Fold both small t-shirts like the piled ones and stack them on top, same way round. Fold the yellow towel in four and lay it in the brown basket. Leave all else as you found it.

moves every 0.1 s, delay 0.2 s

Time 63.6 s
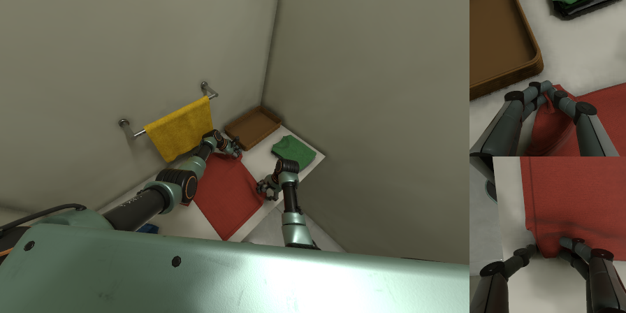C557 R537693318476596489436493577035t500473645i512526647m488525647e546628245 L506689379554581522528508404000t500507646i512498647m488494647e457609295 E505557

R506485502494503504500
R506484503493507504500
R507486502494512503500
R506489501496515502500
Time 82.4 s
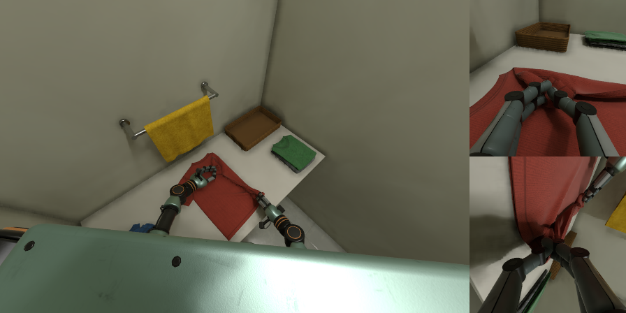C557 R530687312461546580448418522000t500499645i512499646m488509648e546621196 L471690352556539573580500440000t500507647i512498648m488494647e433630238 E505557

hold
hold
R498500497
R496500494
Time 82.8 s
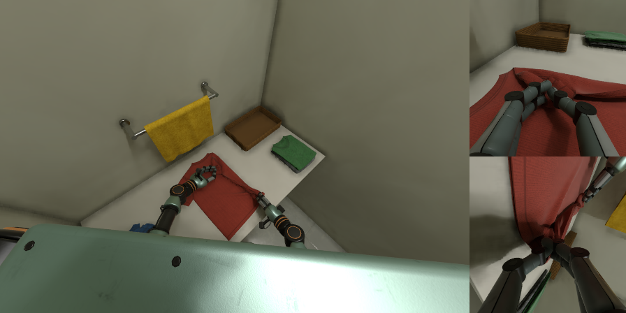C557 R530687312461546580448418522000t500499645i512499646m488509648e546621196 L471690352556539573580500440000t500507647i512498648m488494647e433630238 E505557

R495501493
R495500494
R497500496
hold
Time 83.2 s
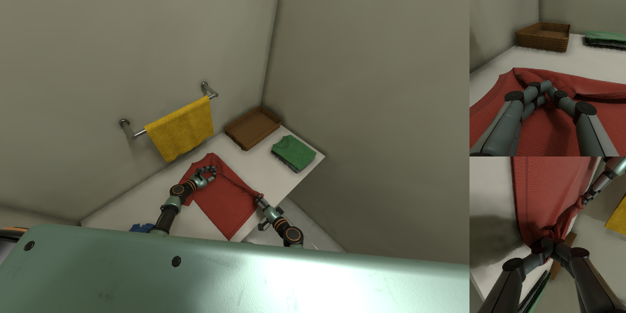C557 R529688310461546580448418522000t500499645i512499646m488509648e545621195 L471690352556539573580500440000t500507647i512498648m488494647e433630239 E505557

hold
hold
hold
Rt500511494i500494496m500487494
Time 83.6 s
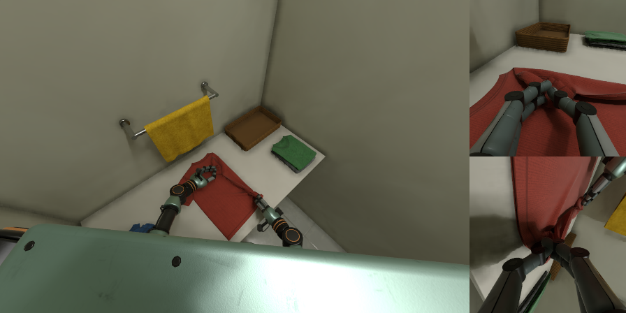C557 R528688309461546580448418522000t500499645i512499646m488509648e544620195 L471690352556539573580500440000t500507647i512498648m488494647e433630239 E505557

Rt500498498i500506499m500497497
R500500499t500483500i500519500m500509498
Rt500482500i500517500m500513498
Rt500477502i500519502m500514500
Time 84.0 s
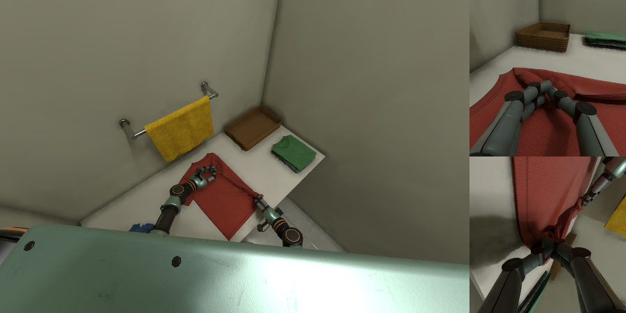C557 R528688309461546580448418522000t500498644i512501645m488509647e544620195 L471690352556539573580500440000t500507647i512498648m488494647e433630239 E505557

Rt500488500i500512501m500508500
Rt500494501
Rt500499500
hold
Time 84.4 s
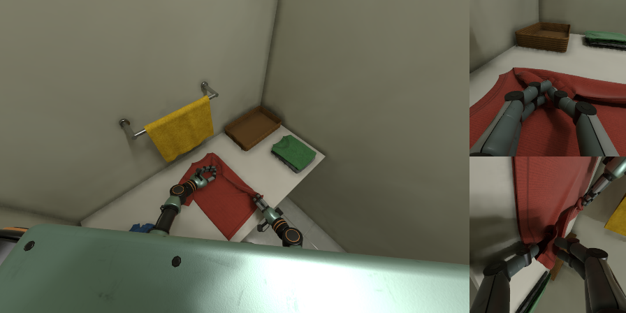C557 R528688309461546580448418522027t500477645i512520646m488522646e544620195 L471690352556539573580500440000t500507647i512498648m488494647e433630239 E505557

Rt500501500
hold
hold
hold
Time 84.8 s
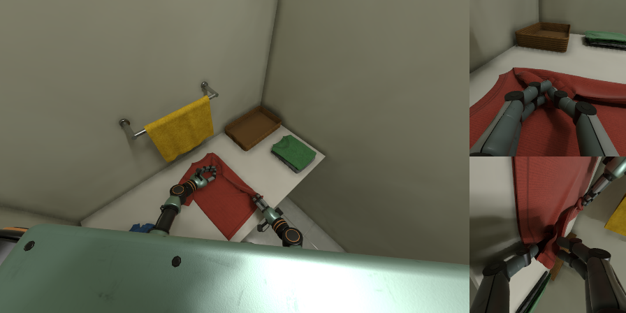C557 R528688309461546580448418522028t500477645i512522646m488522646e544620195 L471690352556539573580500440000t500507647i512498648m488494647e433630239 E505557

hold
R502498497
R504495491
R508491486
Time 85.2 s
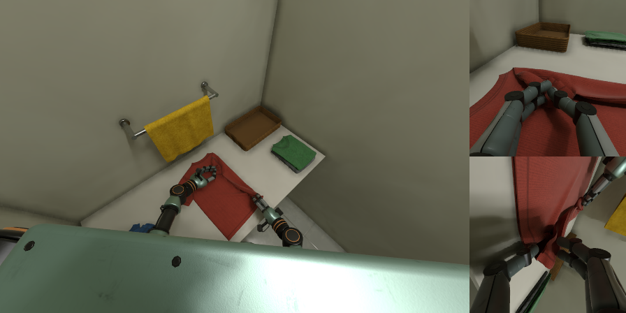C557 R528688309461546580448418522028t500477645i512522646m488522646e544620195 L471690352556539573580500440000t500507647i512498648m488494647e433630239 E505557

R512489484
R514486484
R515484486
R511487491
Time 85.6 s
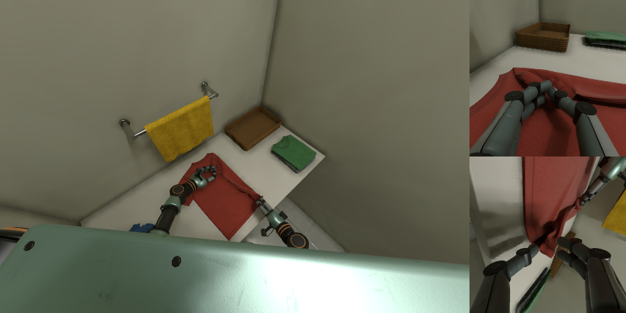C557 R532685304461547579447418522028t500477645i512522646m488522646e547618190 L471690352556539573580500439000t500507647i512498648m488494647e433630239 E505557

R505493496
hold
hold
hold
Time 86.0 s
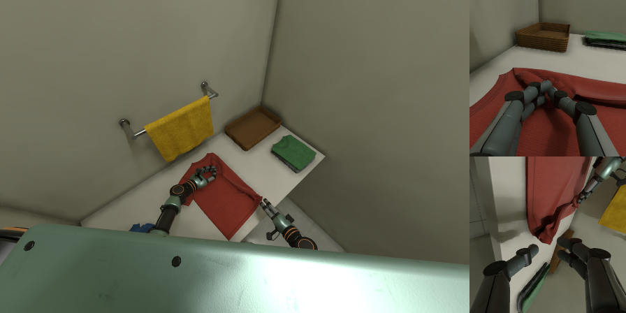C557 R535680301461546579448418522028t500477645i512522646m488522646e551615185 L471690352556539573580500439000t500507647i512498648m488494647e433630239 E505557

hold
hold
R501500500
hold
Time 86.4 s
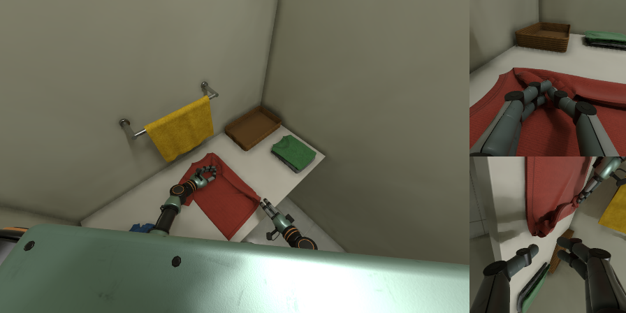C557 R535680301461546580448418522028t500477645i512522646m488522646e551615185 L471690352556539573580500440000t500507647i512498648m488494647e433630239 E505557

R501500500
hold
hold
hold
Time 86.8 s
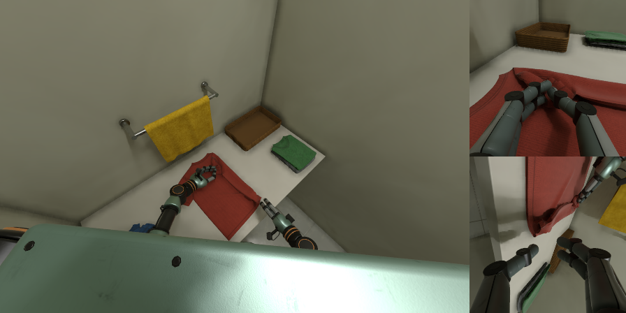C557 R536681301461546580448418522028t500477645i512522646m488522646e551615185 L471690352556539573580500440000t500507647i512498648m488494647e433630239 E505557

hold
hold
hold
hold
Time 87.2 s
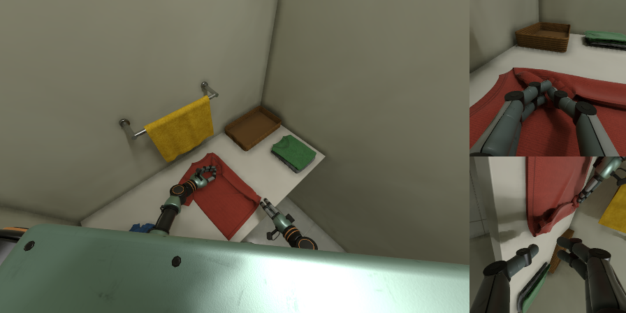C557 R536681301461546580448418522028t500477645i512522646m488522646e551615185 L471690352556539573580500440000t500507647i512498648m488494647e433630239 E505557

hold
hold
hold
hold
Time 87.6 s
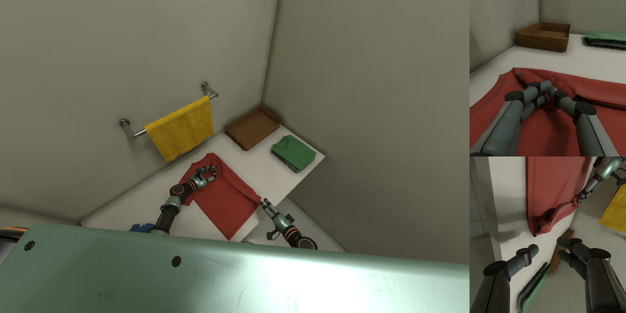C557 R536681301461546580448418522028t500477645i512522646m488522646e551615185 L471690352556539573580500440000t500507647i512498648m488494647e433630239 E505557

hold
hold
hold
hold
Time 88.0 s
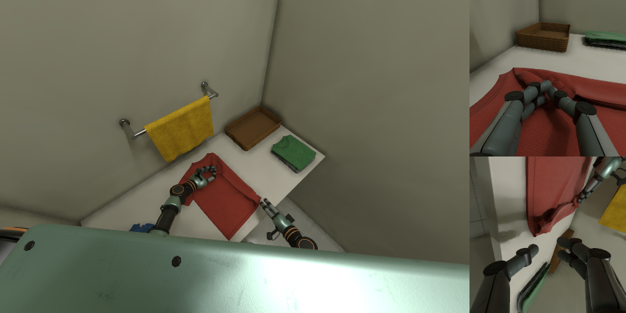C557 R536681301461546580448418522028t500477645i512522646m488522646e551615185 L471690352556539573580500440000t500507647i512498648m488494647e433630239 E505557

hold
hold
Lt500484492i500513494
Lt500493494i500504496m500505496
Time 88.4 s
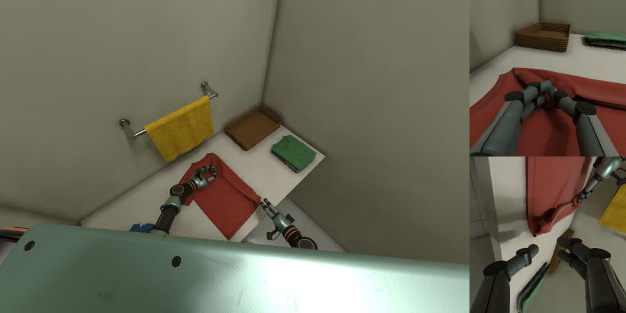C557 R536681301461546580448418522028t500477645i512522646m488522646e551615185 L471690352556539573580500440000t500507647i512498648m488494647e433630239 E505557

Lt500509498i500487499m500490499
Lt500520499i500481499m500479499
Lt500523500i500476500m500477500
Lt500517500i500480500m500484500
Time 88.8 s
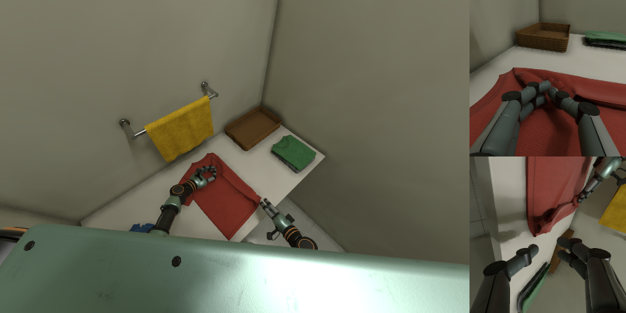C557 R536681301461546580448418522028t500477645i512522646m488522646e551615185 L471690352556539573580500440001t500510645i512494646m488491646e433630239 E505557

Lt500507500i500489500m500493500
hold
hold
hold
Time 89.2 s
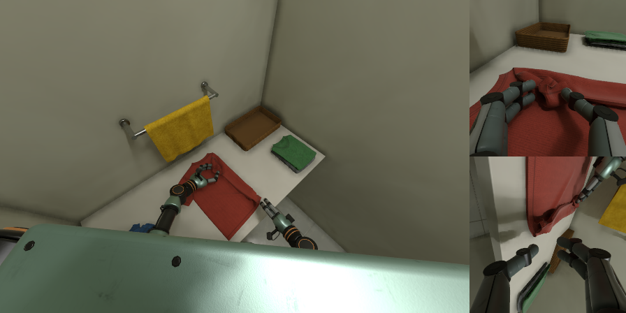C557 R536681301461546580448418522028t500477645i512522646m488522646e551615185 L471690352556539573580500440040t500530645i512472646m488472646e433630239 E505557

hold
hold
hold
L498499498
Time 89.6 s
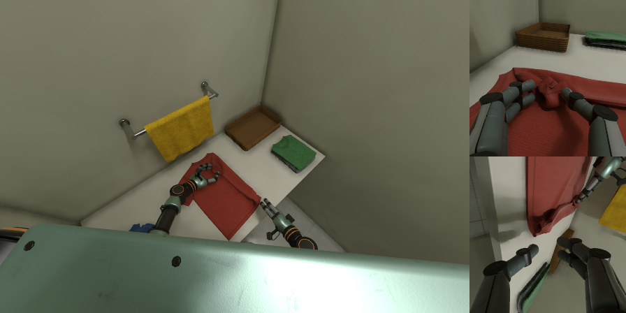C557 R536681301461546580448418522028t500477645i512522646m488522646e551615185 L471690352556539573580500440040t500529645i512472646m488472646e433630239 E505557

L495497496
L492496492
L489494489
L484491484
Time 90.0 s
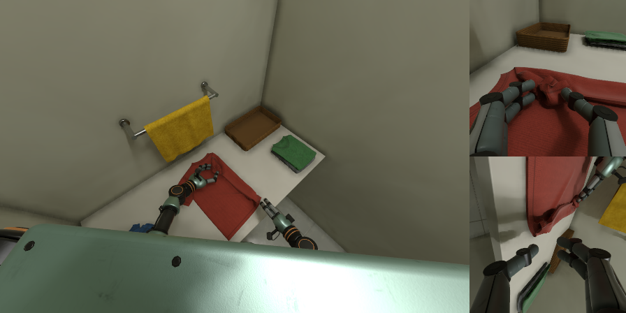C557 R536681301461546580448418522028t500477645i512522646m488522646e551615185 L469689351555539573580501440040t500529645i512472646m488472646e432630238 E505557

L481486480
L480481476
L482476475
L486474477
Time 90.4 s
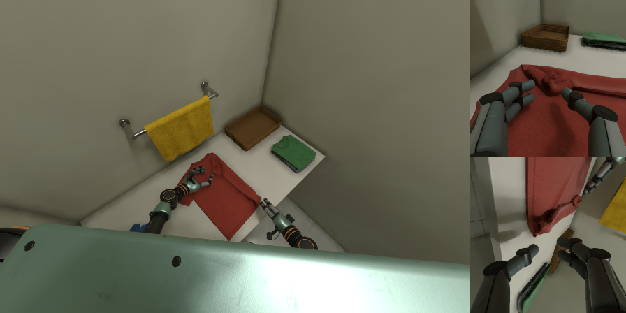C557 R536681301461546580448418522028t500477645i512522646m488522646e551615185 L463685344555539573580500440040t500529645i512472646m488472646e426629231 E505557

L491476481
L496484489
hold
hold
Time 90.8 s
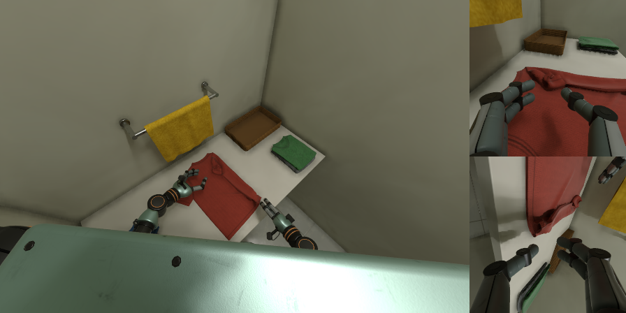C557 R536681301461546580448418522028t500477645i512522646m488522646e552615185 L457675336555539573580500440040t500529645i512472646m488472646e417624220 E505557

hold
hold
hold
L500500500
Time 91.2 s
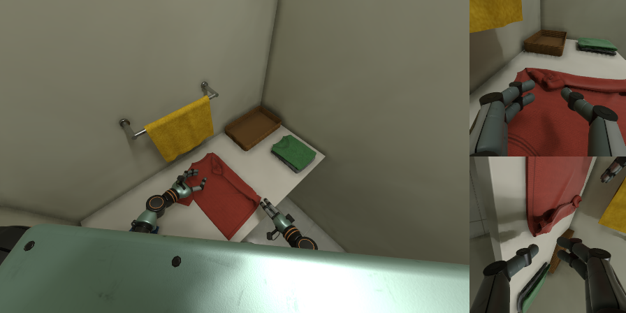C557 R536681301461546580448418522028t500477645i512522646m488522646e551615185 L457675335556539573580500440040t500529645i512472646m488472646e416623219 E505557

hold
L501500501
hold
hold
